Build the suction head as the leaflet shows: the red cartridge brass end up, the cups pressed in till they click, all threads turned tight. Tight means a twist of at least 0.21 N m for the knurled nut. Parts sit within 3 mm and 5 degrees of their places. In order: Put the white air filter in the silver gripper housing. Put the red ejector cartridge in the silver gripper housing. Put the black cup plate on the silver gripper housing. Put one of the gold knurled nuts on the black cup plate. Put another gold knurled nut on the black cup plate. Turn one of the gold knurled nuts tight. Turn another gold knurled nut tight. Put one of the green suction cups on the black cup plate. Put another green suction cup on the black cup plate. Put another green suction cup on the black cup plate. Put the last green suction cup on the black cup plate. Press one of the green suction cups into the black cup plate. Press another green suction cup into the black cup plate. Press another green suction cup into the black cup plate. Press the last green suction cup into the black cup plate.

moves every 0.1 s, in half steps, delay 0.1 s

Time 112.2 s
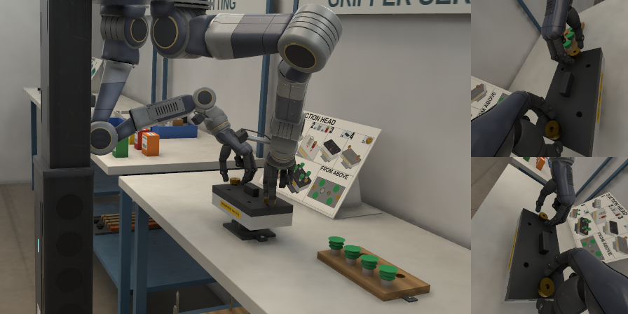C512 R528598595500600499497501600037t515521625i523573626m506574626r490540566l479539559e532499507 L506597639500600500405500531038t515480624i524427625m506427626r490460566l479460559e412573634

R493496498501452499500e464582473 L496498498500452500500
R494498500501446499500e482570498 L496500498500446500500
R497500503500442500500t500504500i500495500m500496500 L499500501500444500500t500496500i500503500m500504499e486488467
R498500504500426500500t500506500i500493500m500495500 L500502503500428500500t500495500i500505500m500506499
R500500503500408500500i500493500m500494500 L499502501500408500500t500495500i500505500
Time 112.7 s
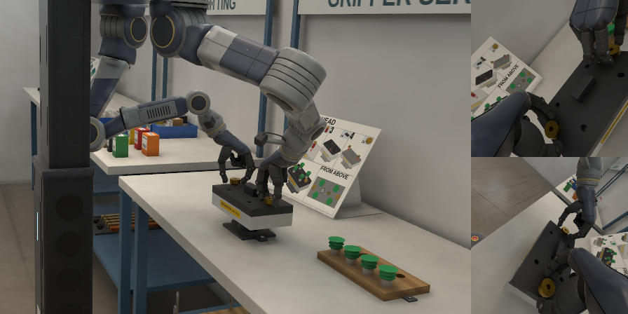C512 R527597594500600500449500586033t515523625i523571626m506571626r490540566l479539559e526517503 L506597638499600500402499482034t515478624i524429625m506429625r490460566l479460559e407570626

R499498501500398500500t500505500i500493500m500494500e557504583 L497500500501398499500t500496500i500505500m500505500e524484440
R497498500499396499500t500505500i500493500m500494500 L497498500501396499500t500496500i500505500m500504500e547486441
R497498500499428499500t500500499i500499500m500494500 L499496501501428499500t500496500i500501500m500504500e542496472
R497498503500472500500t499503499i500496499m500499499 L497498503501472499500t501498500i500501500m500501500
Rt499509498i499493498m500497498r500500499 Lt502492498i499503499m500502499r500500498l500500499
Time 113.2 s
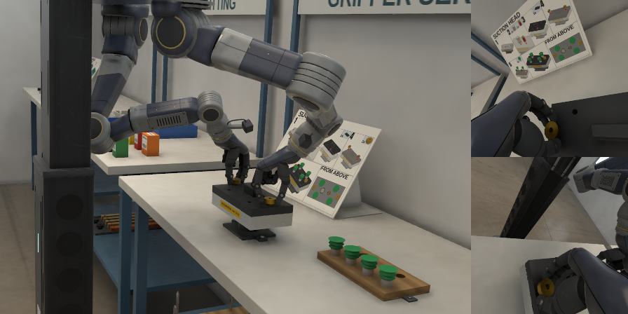C512 R528597595499600501403499524024t516526625i524565626m506564626r490540566l479539559e538519522 L506597638500600500444500417025t514475625i524435626m506435625r490460566l479460559e414567614

R497500500499500499500t500513497i499491497m500496497r500500497l500500497 L496500501t503486496i499506498m500504498r500500497l500500497
Rm500496498 Lt502485496i499507498m500506498r500500497
Rt500513497i499493498r500500497 Lt502490498i499505499m500504499r500500497l501500498
Rm500496499r500500497l501500498 Lm500503499r500500497l501499498
Rr500500497l501501498 L498500504i499504499r500500497l500499498
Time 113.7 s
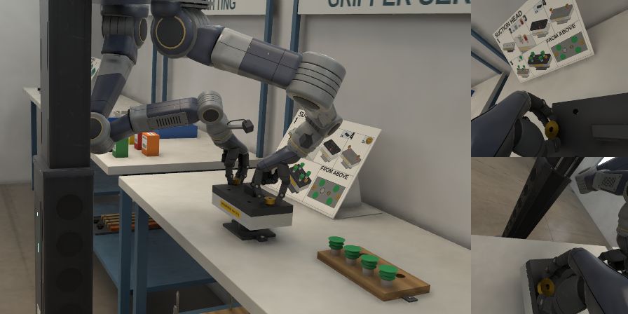C512 R528597595500600500403500524022t516527624i524563626m506564625r490540563l479540556e539519523 L506597638500600500444500417023t514473624i524435625m506435625r490460563l479460556e414567614

Rt500513497i499492498r500500497l500501498 Lr500500497l500500498
Rr500500497l500500498 Lt502489497r500500497l500500498
Rm500495498l500500498 Lt502487497i499505499m500503499l500499498
Rt500514496r500501498l500501498 Lt502486496m500504498r500499498l500499498
R499498501500516500500i498492497m500494498 L497500503500516500500t503485496i499506498l500499498
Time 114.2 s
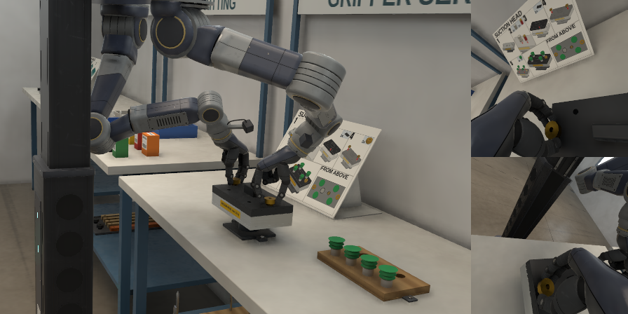C512 R528597594500600500403500524022t516527625i524563626m506564625r491540558l479540553e539518523 L506597638500600500444500417023t514473624i523436625m506436625r490460558l479459553e414567614

R499500501500556500500i498491497r499501499l500501499 L497502503499556501500r500499499
R499500501500590500500t501514496r499501499l500501499e454504420 L497502503499590501500r499499499e459518568
R499498501500600500500 L499500501500600500500t500486496
R499500501500596500500t503516496m500493498r500501499e451490431 L499500501501598499500
R499500501500584500500r500502499 L499500501501584499500r500498499
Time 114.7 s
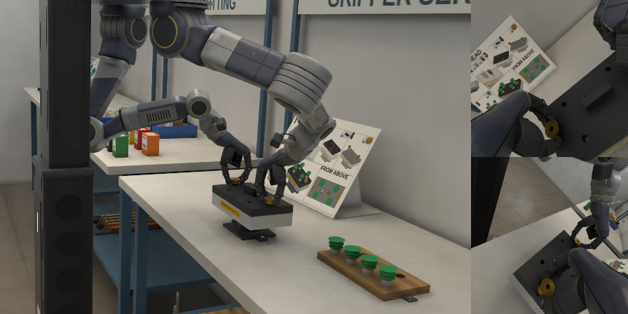C512 R528597594500600500439500579021t514527624i524563626m506564625r490541557l478542551e530519509 L506598639499600500405499470022t516472624i523435625m506436624r490459557l478458551e407570625

R499500501500570500500 L499498501500570500500
R499500501500564500500 L499498501500566500500
R497500500500564500500e473500473 L499498501499564499500
R496500501500562500500e450544469 L499498501499562499500
R496500501500562500500e433574472 L497498500500562500500
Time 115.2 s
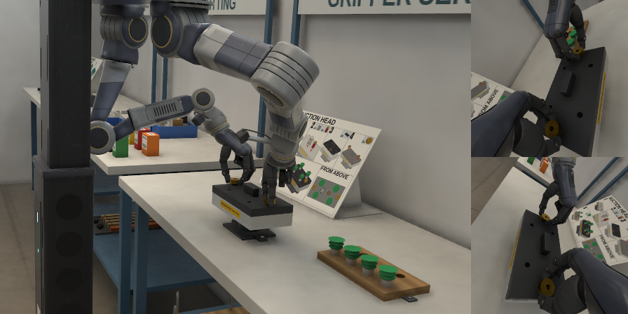C512 R528597594500600500501500600021t515527624i524563626m507564625r490543556l478542551e522515498 L506597639500600500406500535022t516472624i523434625m506436624r490457556l478458551e411573634

R496500501500564500500 L497500500501564501500t498487497
R496500501499576501500 L497500500500576500500
R497502500497586500500t505516496m499493497 L497498500499586501500
R497500500497594500500e396620555 L496500501499594501500
R497500500499602501500e456586567 L496500501500600500500
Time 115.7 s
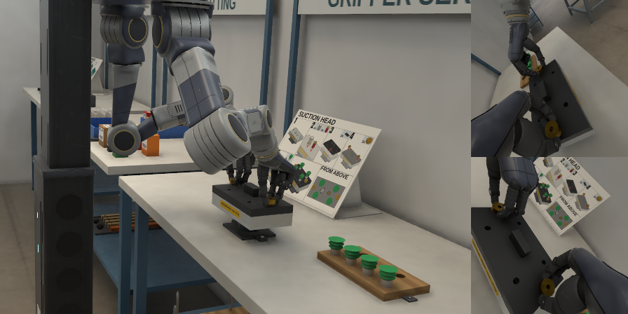C512 R528597594500600501567500575021t515527624i524563626m506564625r490543556l478542551e494545496 L506597639500600500453500589022t515472624i523435625m506435624r490457556l478458551e425575651

R499500501499606501500e511566580 L497500500501604501500
R499500501497606500500e517568601 L497500500501606501500
R496500501499580499500e483562591 L496498501499578501500
R494500500499536499500e459540553 L497498503499534501500
Re456524529
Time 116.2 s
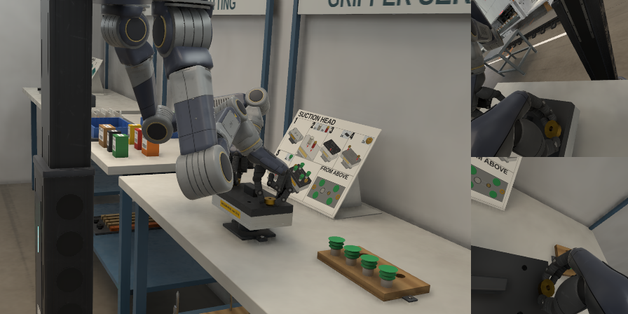C512 R528597595500600502600500499021t515527625i524562625m506563625r490543556l478542551e489564517 L506597639500600500535500594022t514471624i523434625m506435625r490457556l478458551e447567671

Re459516521 Lt502488496m499506498
R496500501499500501500e451516523
Re459512521
Rt504516496m500494498e467508517
R496498501500504500500t502508498i499496499m500497499 L496498501500502500500t501494499i500503499m500503499e502496511
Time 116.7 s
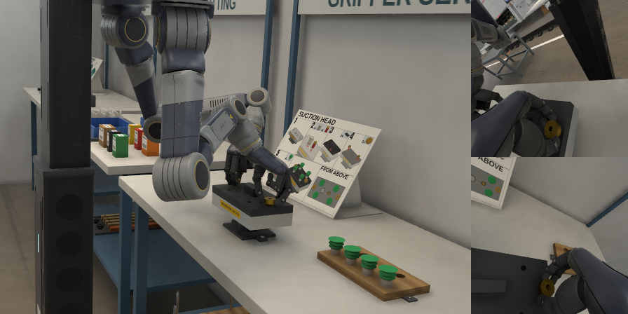C512 R528597594500600501600500498021t515527625i524563626m506564625r490543556l478542551e477569523 L506597639500600500536500593022t514471624i523434625m505435625r490457556l478458551e448567671

R496498501500510500500t500499500i500501500m500500499 L496498501501508499500t500501500i500499500m501500500e508490517
R496500501500504500500t500498500i500501500m500501500 Lt500501500i500498500m500498500e505492514
R496500501500494500500t500497500i500502500m500502500e512496492 L496500501500494500500t500502500i500497500m500497500
R497500500499466501500t500496500i500504500m500503500e539474451 L497500500500464500500t500504500i500497500m500496500
R497500500499430499500t500494500i500509500m500507500r500498502l500499502 L497500500500428500500t501506500i500496500m500495500r500501502l500501502
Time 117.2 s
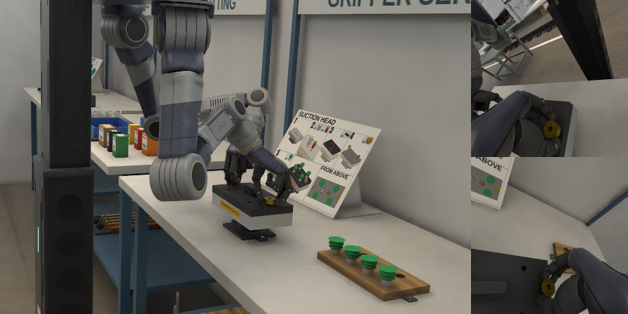C512 R527598595500600501600500500026t515524625i524565626m506567625r490543556l478542551e476569524 L506598639500600500534500594027t513474624i524432625m506432625r490457556l478458551e448566674

R499498499501406499500t500496500i500507500m500507500r500499504 L499500499499406499500m500496500r500503504l500501503
R496500496501396501500t500498500m500504500r500497504l501498505 L497498497500398497500i500498500r500502506l501503504
R497498497500394500500r500499506l500499503 L499498499501398499500r500501504l501501505
R499498499501402499500t500501500r500500504e603374438 L500498500500402500500i500499500m501500500
R500498500503412500500r500500504l501498503e612364468 L499500501500412500500r500500502l500500503
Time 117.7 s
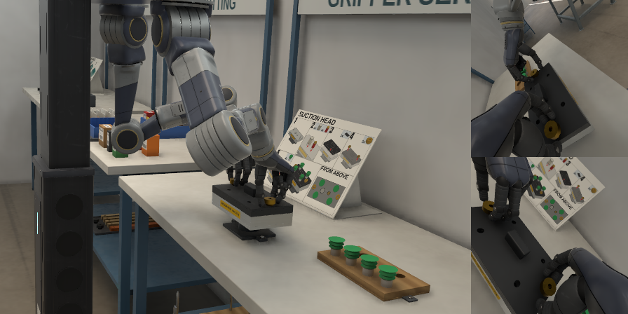C512 R527598594500600499561501579038t515520625i524573626m506573625r490540562l478540555e495546498 L506597639500600500447500585037t514479624i524428625m506427625r490460562l479461556e427574655

R501496501503432500500 L499500501500434500500r500500502
R501496501503452500500r500500502l501499503 L499498501501452499500r500500502l500500502
R499500501501460501500 L496498501501462499500r500500502
R499500499500462500500r500500501e569410540 L494500500501464499500r500500502
R499498499501464499500e553424541 L497500500500464500500
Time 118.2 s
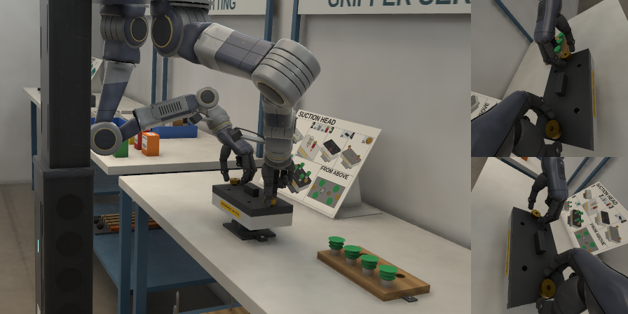C512 R527598595500600500510500600037t515521625i524573626m506573625r490540566l479539559e522514498 L506597639500600500410500544037t514479624i524427625m507427625r490460565l478461559e415573637

R500498500501462499500e534456531 L499498499500462500500
R500500500500458500500e503516506 L499500499500456500500
R496498501500452500500e482560489 L496500498500452500500
R494496500500450500500 L496500498501452499500
R496498501500448500500t500504500i500495500m501497500 L497500500501450499500t501497500i500503500m500503500
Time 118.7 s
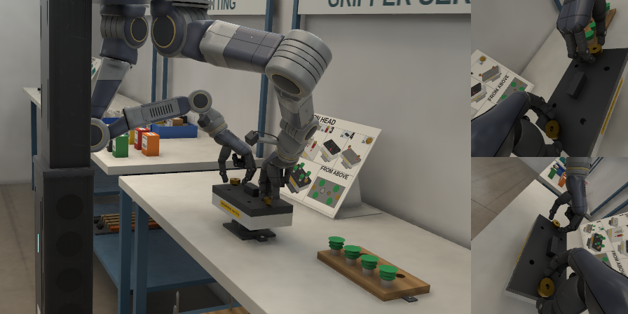C512 R528597594500600500469500595037t515521625i524573626m506573625r490540566l479539559e527510503 L506598639500600500400500503037t514479624i524427625m507427625r490460566l479460559e408571629

R497500503500430500500t500506500i500493500m501495500 L497500503500430500500t501496500i500505500m500504500e496488469
R499500501500408500500i500493500e541522563 L497502503499408501500m500504500
R499498501500396500500t500505500i500493500m500495500e553506582 L499502501500398500500t500497500i500505500m500504500
R499500501500396500500t499500499i500493499m500495500 L499498501501396499500t500497500i500505500m500504500e548484440
R499500501500430500500t499500499i500498499m500495500 L499496501501428499500t500497500i500505500m500504500
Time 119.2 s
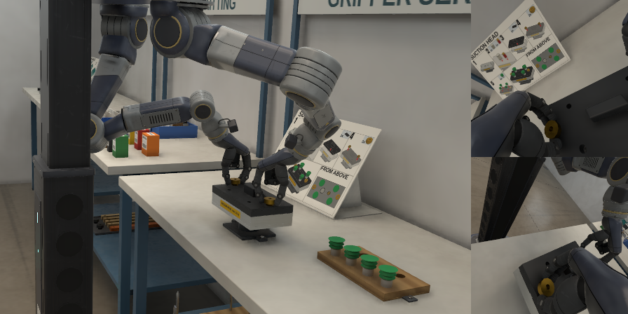C512 R528597594500600501410499544025t516526625i524565626m507567625r490540566l479539559e535517515 L506598638500600499427499431027t515475624i524433625m507433625r490460566l479460559e409567618

R499498501499474499500i499498499m500495500 L497496503501472499500t500497500i500500499m500504500
Ri499496499m499500500 Lt500501500i500498500m500504500
R499500499499500499500t500506499i499493499m499498499r500500499l500501500 Lm500505500
R499500499t501512498i499491498m500495498r500500497l500501498 L499500501t501496499i500502500m500501499
R499500499500502500500t501514497i498490497m500494497l501500497 L499502501500504500500t501491498i499505499m499503498r500500498l500500498
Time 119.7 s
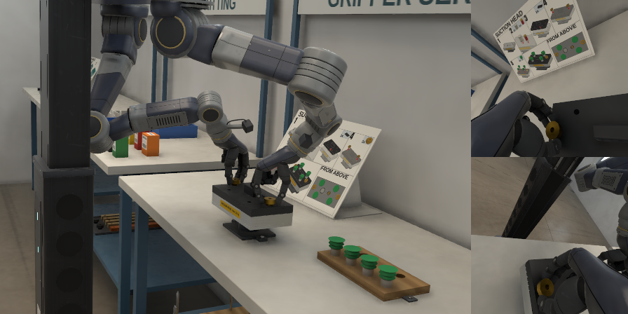C512 R527597595500600500403500524023t515526624i524564626m506564625r490540566l479539559e539516524 L506597639501600500444501417025t515475624i524433625m507437626r490460566l479460559e414566612

R499500499500538500500r500500497l501500497 L497502500499538501500t501492499i499504499m499502499r500500497
R499500499499582499500i498490497r500500497l501500498e461502425 L497502500500580503500r500500497l501500497
R497500500499600499500t503513497r500500497l500500498e453492416 L497500500500600500500t500492499i500504499m500503499r500500497
R499500501500600500500t505513497r500500497l500500498 L497500500500600500500t500491498i500505499r500500497l501499498
R500498500501588501500e461480443 L497500500500586500500t499491497i499507498m500505498r500500497l500500498
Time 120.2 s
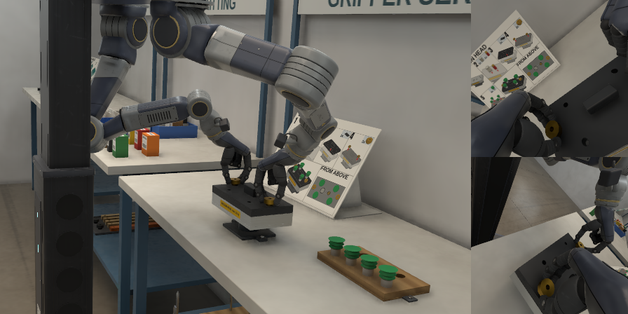C512 R527598595500600500433500574021t512527624i524563626m506563624r490540561l479539555e533516511 L506598639500600500407500463022t516472624i524434625m506437625r490460562l479460556e407569623

R499500499501570499500r500501497l500501498 L499500501500568500500t499490497i499508498m500506498r500500497l500500498
R499500499500560497500 L497500500499558499500t500488497l500500498
R497500500500556500500 L497498500499556499500r500499497l500499498
R496500498500552500500m500495499r499501498l500501499e489488485 L497498500500554500500i499508498m500506498l500499498
R494500500500550500500e459544467 L497498500500550500500t500488497l500499498
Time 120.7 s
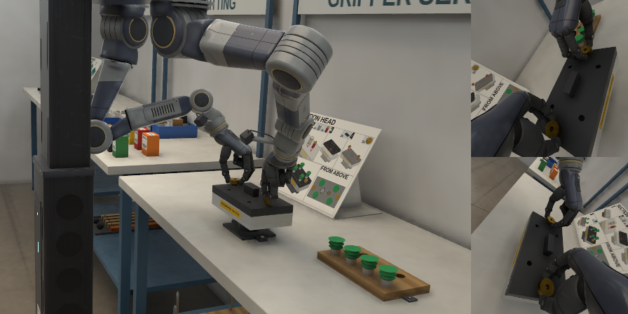C512 R528598595500600500489500599021t514527624i524564626m506563624r490541558l479540552e528508503 L506598639500600500403500525021t515472624i524435625m506437625r490459558l479459553e410572632

R494500500501550501500 L497498500500548500500
R494500500500550500500t505513497r500502499l500501499 L496498501500550500500r499499499l500499499
R494500500499556499500 L496498501500556500500
R493502501500572500500 L496500501500572500500
R493502501500588500500 L496500501500586500500r500498499
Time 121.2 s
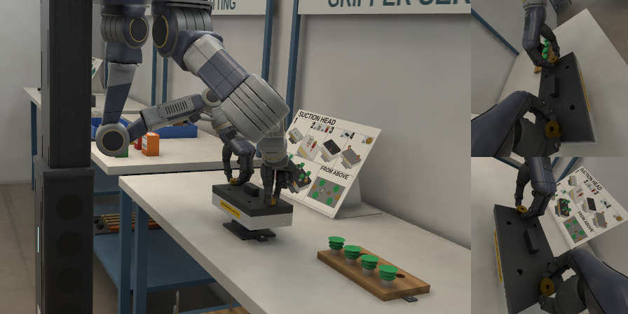C512 R528598594500600500540500592021t513527624i524564626m506563625r490543556l478542551e509529494 L506598639501600501428500570021t515472624i524435625m506437625r490458556l478458551e419575643

R496500501497598500500e391628562 L496500501500596500500
R496500501497602500500e457592575 L496500501500602503500
R497500503499606501500e509568584 L496500501500604503500
R497500503500606500500 L496500504501604501500
R494500503499572499500 L496500504500570500500
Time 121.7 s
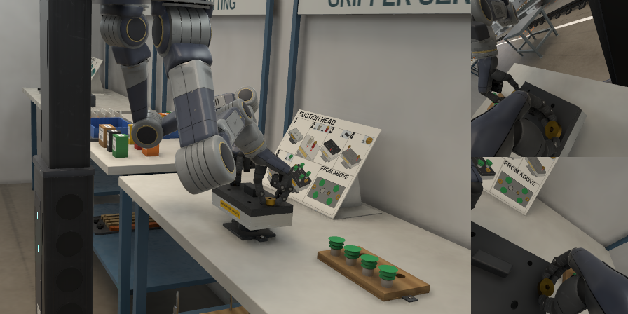C512 R528598594499600501598500520021t514526624i524563626m506562625r490543556l478542551e490559509 L506598638500600500515500599021t514472624i524435625m506437625r490457555l478458551e440571667

R493500504497528500500t506515496m500498499e462534548 L496498504500526500500
Re461520525
R494500503500500500500e464514517
Re467512514
R496498504500502500500t503507499i499495499m500498500 L496500504501502501500t501494499i499504499m500504499e505494512
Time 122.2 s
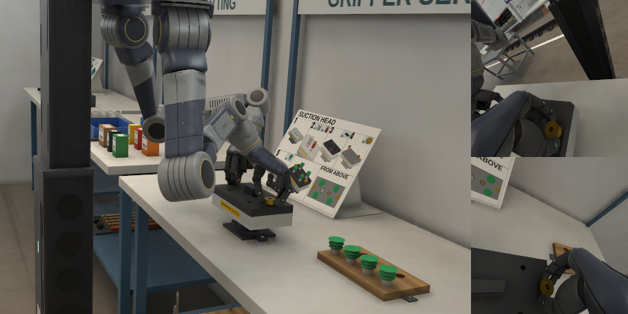C512 R528598594500600501600500498021t514527624i524564626m506563625r490543556l478542551e480568522 L506598638501600500536500593021t513472624i524435625m506436626r490457555l478458551e447567671

R496498504500508500500t499500500i500499500m500499500 L496500504501508501500t501500500i500500501m500501500e508488517
Rt500498500i500501500m500501500 Lt500501500i500498500m500498500e505492514
R496500504500496500500t500497500i500502500m500503500e510498496 L496500504501494499500t500503500i500498500m500497500
R494500503500468500500t501497500i500504500m500504500e534476458 L494500503501468499500t500504500i500497499m500497499e472512496
R496500501500432500500t501494500i500509500m500508500r500499502l500499501 L496502501501432501500t500506500i500494499m500493499r500501502l500501501
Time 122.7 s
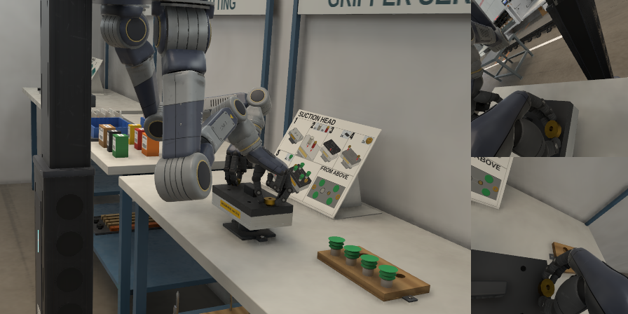C512 R528598595500600501600500499027t513524624i524566626m506566625r490543556l478542551e478569523 L506597639501600500535500594027t513474624i524432626m506433626r490457555l478458551e448566674

R497500500500408500500t501497500i500507499m500508499r500497503l501497503 L497502500500406500500t501504500m500493499r500504504l501502505
R497500497500396500500m500505500r500499505l500499504 L497500497500396500500i500497500r500501505l500501503
R496498496500394500500t501500500m500501500r500499503l500499503 L499498496500396500500t501501500m500499500r500501503l501501505
R499498499503404500500r500501505l500501504e598372441 L500498500501404499500r500499504l501501504
R500498500503412500500r500499505l501499504 L499500501501414499500i500501500r500500504
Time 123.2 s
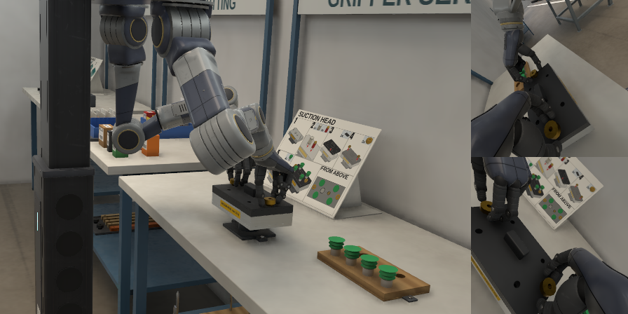C512 R527598594500600499563501578038t515521624i524573625m506573625r490541561l478540555e497545498 L506598638500600500448500586038t514479624i524427625m506426625r490459561l478460556e428574657

R501496501503434500500i499499500l501499504 L499500501500434500500l500501502
R504496502503460500500r500500502e567412512 L499500501500460500500r500500502l500500502
R499498501500472500500r500500501 L496500501501472499500l500500501
R497498500500474500500 L494500500501474499500r500501501
R496500498500474500500 L497498500501476499500r500501501
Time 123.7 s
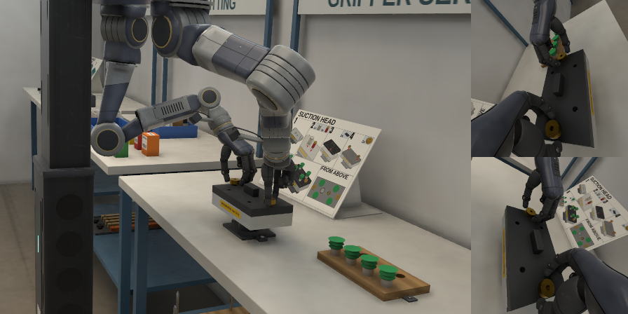C512 R527597595500600500518500598037t515520624i523573625m506573625r490541566l479539559e520517497 L506598639500600500414500551037t515479624i524427625m506426625r490459565l479461560e416574639

R494500500500474500500 L499498499500476500500
R499500501500474500500 L499500499500474500500
R503500500499476499500e528462531 L497500500500474500500
R503500500499472499500e484536479 L496500501500470500500
R494498500501460501500e469570466 L497498500501462499500
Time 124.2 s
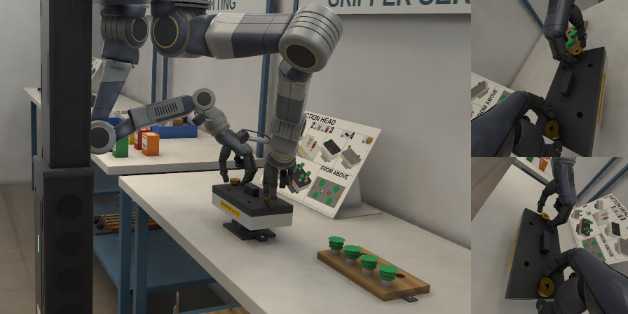C512 R528598595500600499494501600037t515520624i523572625m506573625r490540566l479539559e532499508 L506598639500600500404500527037t515479624i524427625m506426625r490460566l479461560e412572632

R492496500503452500500e470576476 L497498497501454499500
R496498501501450499500 L497500500500452500500
R499500501500448500500t500504500i500497500m500496500 L499502501500448500500t500497500i500504500m500504500
R498498504500428500500i500496500m500495500 L499502501500430500500t500496500m500505500
R497500503500408500500t500504500i500496500m500495500 L497502503500408500500i500504500m500505500
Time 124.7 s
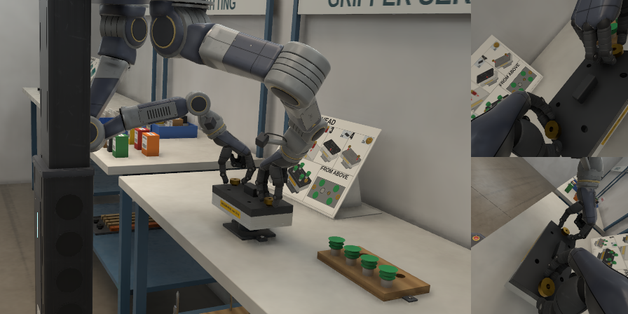C512 R528598594500600500448500585033t515522624i523571625m506571625r490540566l479539559e528515504 L506598639500600500402500480034t515477624i524429625m506429625r490460566l479461560e407569624

R497500500500396500500t500504500i500496500m500495500e556506587 L496500501500396500500t500497500i500504500m500505500
R497498500499398499500i500496500m500495500 L497496500501398499500t500497500i500504500m500505500e547488451
R499498501499434499500t500501500i500496500m500495500 L499496501501434499500t500497500i500504500m500505500
R499498501500476500500t499498500i500496500m500495500 L498498504501476499500t500496500i500505500m501500500e517500492
Rt500502500i500499500m500499500 Lt501501500i500505500m500499500
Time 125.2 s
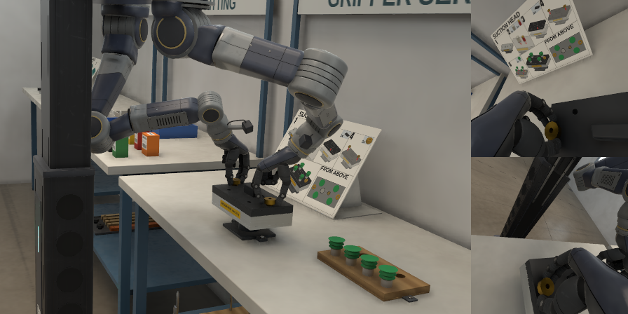C512 R528598595500600501403499524025t516525624i523566625m506564626r490540566l479539559e539517523 L506598639500600500444500417025t514475624i524435625m506435626r490460566l479461560e414566612

R497500500499500499500t500508498i500497499m500497498r500500499l500500499 L496500501500500500500t501495499i500501500m500503499
Rt501514497i499495498m500495497r500500497l501500497 Lt501490497i499503498m500506498r500499498l500500498
R497500500500504500500t501517496i499492498m500493497 L497500500500502500500t501491498r500500497l501500497
R497500500500540500500t502522494i499489497m500490496r500500497l501501497 L496500501500524500500t501486497i498506498m500506498r500500497
R497498500499580499500t503522493m499489496r500500497l501500497e462504429 L496500501500550500500t502479494i498510497m499510496r500500497l501499497
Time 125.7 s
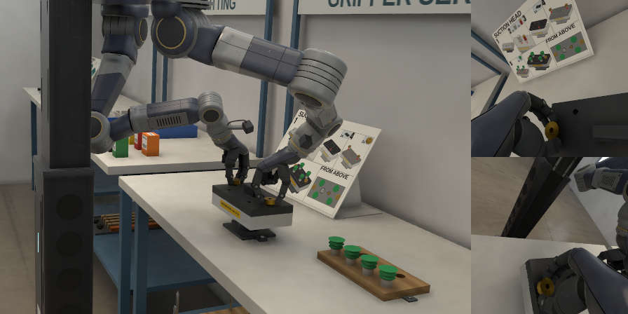C512 R528598595500600501404500529021t514527624i524564625m506563625r490540563l479539557e539517523 L506598639500600500442500419023t515474624i524436625m506436625r490460563l479461557e414566612

R496498498499598499500t504525491i498487496m499487495l500500498e453494419 L496500501500562500500t502474491i498512496m499511495r500500497
R497500500500600500500t504529489i497486495m499486494r500500497l500500498 L499498501500564500500t501471489i498514495m499513494r500500497l500500498
R497500500501590501500t505532487i497484494m500485493l500500498e459482440 L499498501500558500500t501469488i498516495m500515494r500500497l500500498
R497500500500578500500r500501497l500501498 L499498501500550500500t501468487i498517494l500500498
R497500500499572499500 L499498501500546500500r500499498l500499498
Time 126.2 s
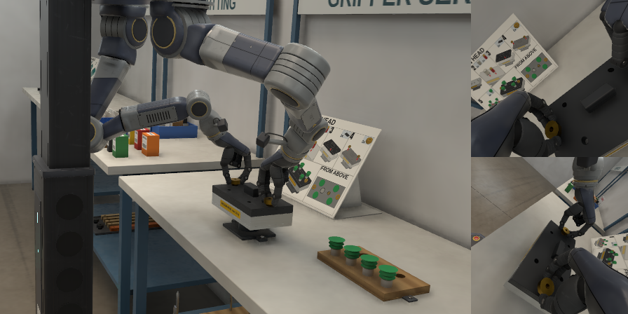C512 R528598594500600500461500592020t514529624i523564625m506563625r490540559l479539553e528515504 L506598639500600500408500462020t516472624i524436625m506437625r490460559l479460554e407569624

R494500500500564500500l500501499e483486478 L499498501499540499500m500515493r500499498l500499498
R493500501501556501500r499501499l500501499e456540467 L499498501499536499500
R493500501501552501500 L497498500500534500500
R493500501500556500500 L497498500500536500500r499499499l500499499
R493500501499568499500t507531487r500501499l500501499 L496498501500544500500
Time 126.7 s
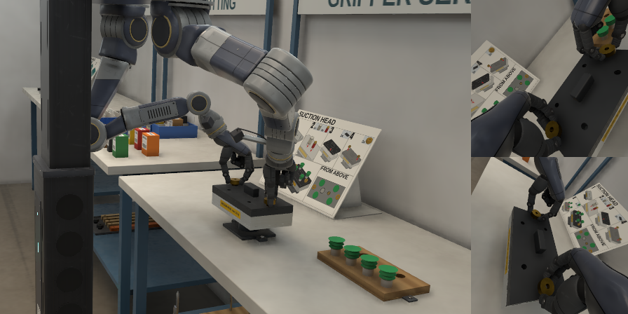C512 R528598594499600500517500599020t513529624i523564625m506563625r490542557l478541552e519518496 L506598639500600500400500498020t516472624i525437625m507437625r490459557l478459551e407570628

R494500503499578499500 L496498501500550500500
R494500503499580499500e394622532 L496498501500550500500
R496498504499580501500e447580540 L496498501500550500500
R497498503500570500500e491548541 L496498501500544500500
R497498503499556499500e511532536 L497500500500536500500t497468486r500499500
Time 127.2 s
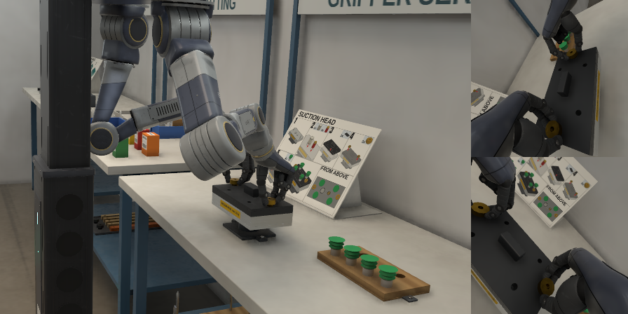C512 R528598594499600501578500563020t511528624i523563625m507563625r490542556l478542551e493548499 L506598639500600501409500542020t519471624i525436625m507437625r490458556l478458551e413573636

R496498501499536499500t511532487 L494498500500522500500
Re506508513
Rt514532487m498483492 Lt494469487
hold
Rt515532487
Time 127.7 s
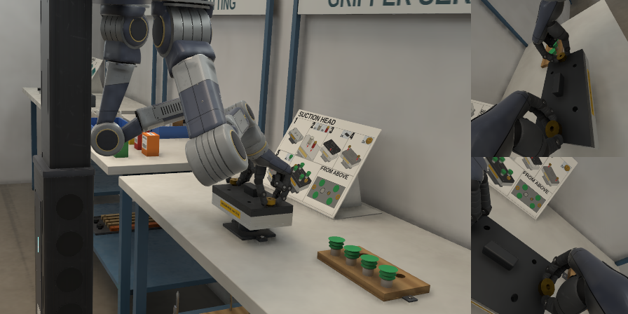C512 R528598594500600500589500545019t509528623i524563625m506564625r490542556l478542551e494552504 L506598639501600501416500554020t520471624i525436625m507437625r490457556l478458551e416574639

hold
Rt516533486 Lt493469487
R496498501
hold
Lt492469487
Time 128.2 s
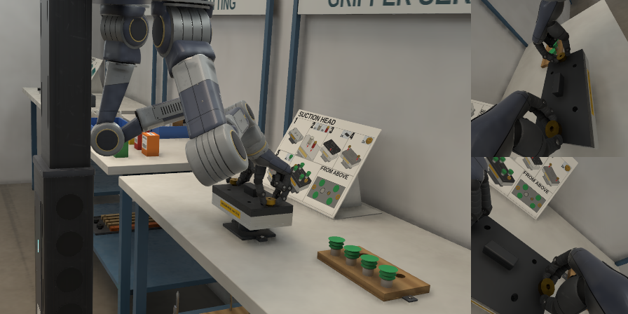C512 R528598594500600500589500546020t512528624i524563625m505564625r490542556l478542551e494552504 L506598639501600501416500553020t519471624i525436625m507437625r490457556l478458551e416574639

hold
hold
R497498500500518500500t507531486 L496498501500518500500
R497498500500536500500e493532534 L496500501500536500500
R497498500500542500500t504530487e501530540 L497500503500540500500
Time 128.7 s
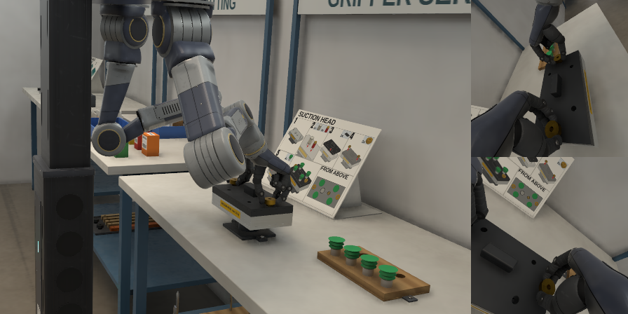C512 R527598595500600501593500538019t519530624i523562625m505564625r490542556l478542551e493554505 L506598639501600500421500561020t518471624i525436625m507437625r490457556l478458551e417574641

R497498500500542500500 L497498503500540503500t492469486i497516494
R499498499500542500500 L496498501501540501500
R497498497497538500500 L496500501500538500500t490469486
R497498497497524500500 L497498503500524500500
Rm500479491
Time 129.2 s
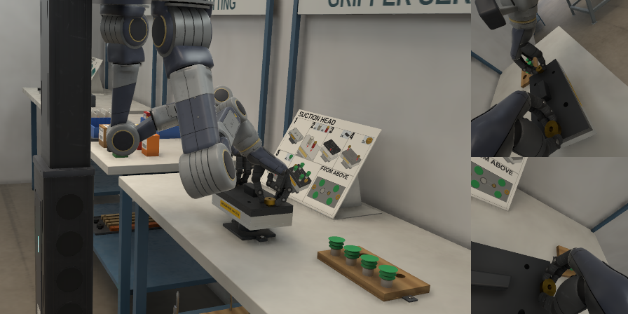C512 R527598595500600500600500503019t514529623i524562624m505566626r490542556l478542551e490563517 L506598639500600500446500584020t519470624i524436625m506437625r490457556l478458551e424575651

Lt488470487
hold
R497498500500500500500 L497498500500500500500
hold
hold
